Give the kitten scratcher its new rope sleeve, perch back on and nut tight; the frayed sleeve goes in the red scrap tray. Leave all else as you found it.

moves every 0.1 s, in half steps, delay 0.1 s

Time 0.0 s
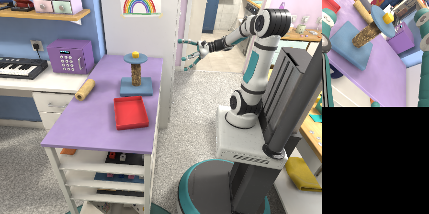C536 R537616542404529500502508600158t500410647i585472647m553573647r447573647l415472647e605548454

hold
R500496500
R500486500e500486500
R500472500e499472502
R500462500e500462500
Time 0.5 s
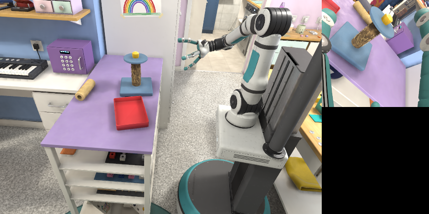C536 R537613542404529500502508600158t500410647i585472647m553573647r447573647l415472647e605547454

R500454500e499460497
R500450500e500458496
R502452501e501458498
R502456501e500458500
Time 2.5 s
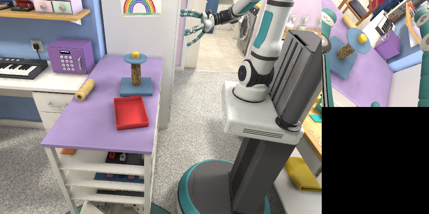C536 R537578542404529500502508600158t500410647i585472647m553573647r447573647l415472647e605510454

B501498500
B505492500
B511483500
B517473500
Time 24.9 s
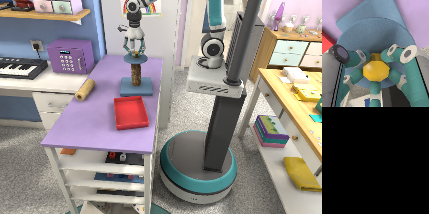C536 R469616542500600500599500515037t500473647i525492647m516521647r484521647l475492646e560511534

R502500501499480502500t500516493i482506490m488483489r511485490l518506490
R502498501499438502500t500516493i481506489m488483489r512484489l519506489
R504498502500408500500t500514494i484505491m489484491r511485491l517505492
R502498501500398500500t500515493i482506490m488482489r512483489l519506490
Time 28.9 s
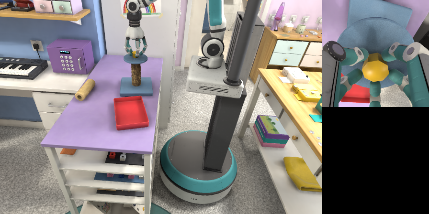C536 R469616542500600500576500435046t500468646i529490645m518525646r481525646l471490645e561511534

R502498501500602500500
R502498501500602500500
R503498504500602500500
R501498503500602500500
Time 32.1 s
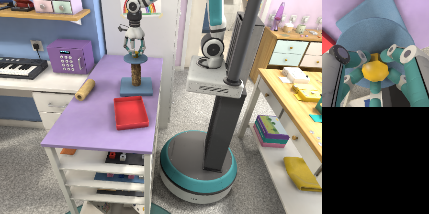C536 R469616542500600500599500515033t500476646i525492647m515520646r486520646l476492646e561511534

R502500501m490487492
Rr511486491
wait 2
R502500501498456499500
R502500501498412499500
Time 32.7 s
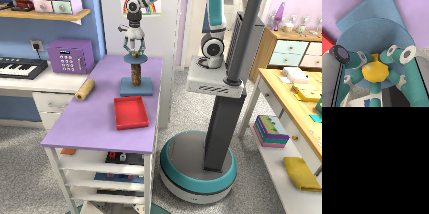C536 R469616542500600500598500520032t500476646i524492646m514520645r486519646l477493646e561511534

R502500501500398500500t500513493i479506488m489485490r513484489l519505489
R502500501500398500500t500515492i475507486m487481487r515481486l523507487
R502500501500398500500t500516491i474507485m486480486r516480485l524507486
R502500501499396502500m486481487
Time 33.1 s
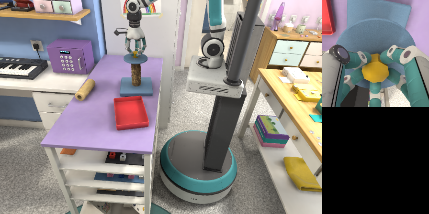C536 R469616542500600500556500583031t500477645i524492646m514519645r486519646l477493645e560511534

R502500501497396501500
R502498501498398499500
R502498501500398500500
R502500501500396500500
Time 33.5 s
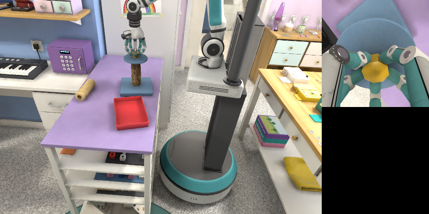C536 R469616542500600500481500598031t500477645i524492646m514519645r486519646l477493645e561511534

R502500501500396500500
R502498501500398500500
R502498501500398500500
R502500501500398500500
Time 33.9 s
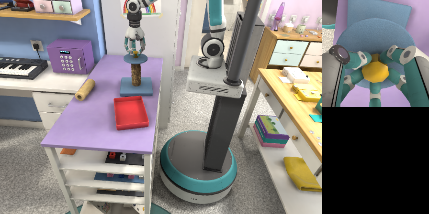C536 R469616542500600500417500556031t500477645i524492646m514519645r486519646l477493645e561511534

R502498501498398499500
R502498501498396499500
R502500501500396500500
R502498501500398500500
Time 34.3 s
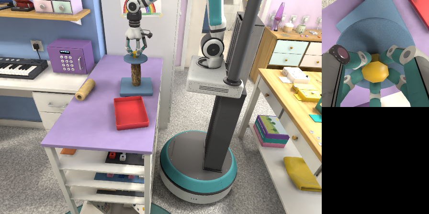C536 R469616542500600500402500480031t500477645i524492646m514519645r486519646l477493645e561511534

R502498501500398500500
R502498501500398500500
R502498501500396500500i474506484r517481485l524506486
R502498501500396500500
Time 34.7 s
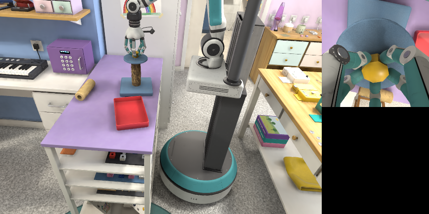C536 R469616542500600500454500411031t500477645i524492646m514519645r486519646l477493645e561511534

R502498501499398502500
R502498501498398499500
R502498501500398500500
R502498501500398500500
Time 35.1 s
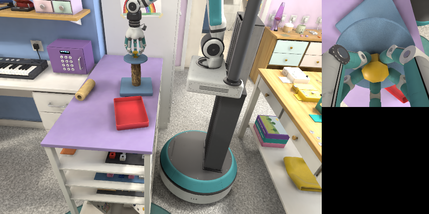C536 R469616542501600500520500402031t500477645i524492646m514519645r486519645l477493645e560511534

R502498501500396500500
R502498501500396500500
R504498502497398501500t500516492i475506486m486483488r516482487l523505487
R502498501497426501500t500508497i487503495m493491496r508491495l512503495
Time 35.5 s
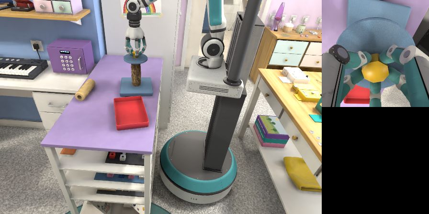C536 R469616542500600500584500446031t500476645i524492646m514519645r486519645l477493645e561511534

R502498501500470500500t500499500i499500500m500499500r501500500l501500500
R502500501500498500500i501500500m501500500r500501500l499500500
R502500501500504500500m500500499r500500499
R502500501500506500500t500500499i500500499m500500499r500500499l500500499
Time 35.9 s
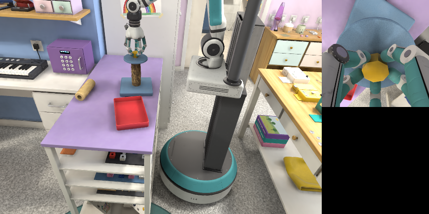C536 R469616542500600500594500465035t500475646i526491647m516520646r485521646l475492646e561511534

R502500501500506500500t500499499i501500499m500501499r499501499l499499499
R504500502500532500500t500495500i505498500m502504500r496505500l495498500
R504500502500572500500t500493501i506498500m503506501r496506501l493497501
R501498503500598500500i504499500m503506501
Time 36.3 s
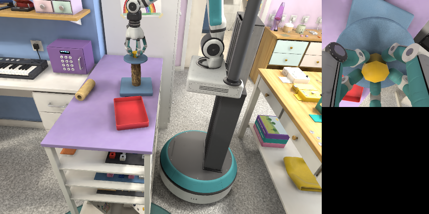C536 R469616542500600500585500448041t500472645i528490646m517523645r483523646l473491645e561511534

R501498503500604500500m502503501l497499501
R502498501500604500500
R504498502500606500500
R504498502500606500500
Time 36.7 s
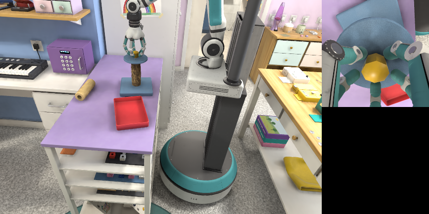C536 R469616542500600500522500403049t500467646i531490646m519527647r481527646l468490647e561511534

R502498501500604500500
R501498503500604500500
R501498503500606500500
R502500501500606500500
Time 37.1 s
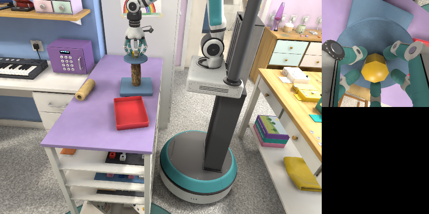C536 R469616542500600500445500417050t500467646i531490646m520527647r481527646l468490647e561511534

R502500501500604500500
R504498502500604500500
R504498502500604500500i501500500
R502498501500604500500t500503500i498501500m498497500r502497500l504501500
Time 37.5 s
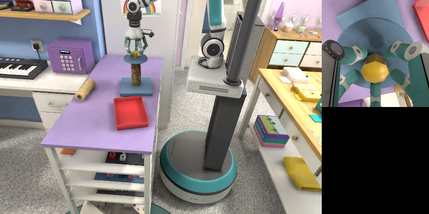C536 R469616542500600500400500492050t500467646i531490646m520527647r481527646l468490647e561511534

R501498503500604500500t500506500i494502500m496494500r504494500l507502500
R501498503500578500500t500509500i491503500m497496500r503496500l505501500
R504498502500534500500t500504500i496501500m497496500r503496500l505502500
Rt500504500i496501500m497496500r503496500l505502500
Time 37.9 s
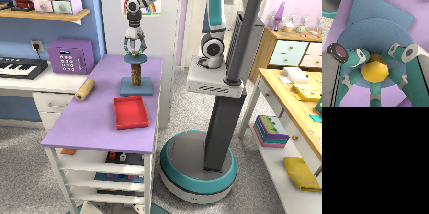C536 R469616542500600500411500545038t500474646i525492646m517522647r484522647l473491647e561511534

Rt500503499i496501498m497496498r503496498l506502498
Rt500510495i486504493m491488492r509488492l515505492
R502500501500474500500t500516491i477507487m485480486r514480486l523508486
R502498501500432500500t500517490i476508486m485480485r515480485l525508484
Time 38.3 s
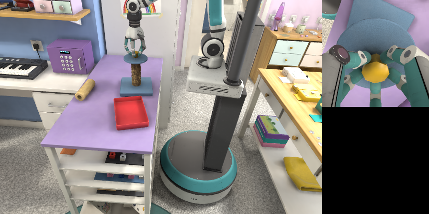C536 R469616542500600500410500543033t500476646i523493645m515520646r486520646l476492646e561511534

R502496501500404500500t500511495i484505492m489486492r510487492l517506491
R502496501497398501500t500511494i483504491m489486491r511486491l518507490
R502496501497398501500t500514492i479505488m487482488r513482488l521509487
R502496501500398500500t500516491i477506486m485480486r515481486l524509485
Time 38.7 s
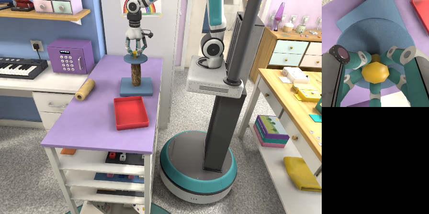C536 R469616542500600500403500474032t500477645i523493645m515520646r486519645l476492646e561511534

R502496501500396500500
R502494501500396500500
R502494501500398500500i477506487l523510486
R502494501499398502500
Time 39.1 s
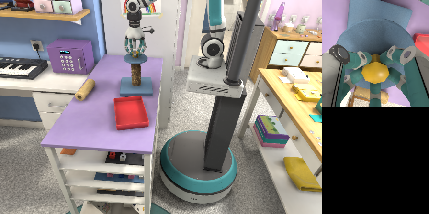C536 R469616542500600500451500413031t500477645i523493645m515519646r486519645l477492646e561511534

R502494501499398502500
R502494501500398500500
R502494501500398500500
R502498501500398500500
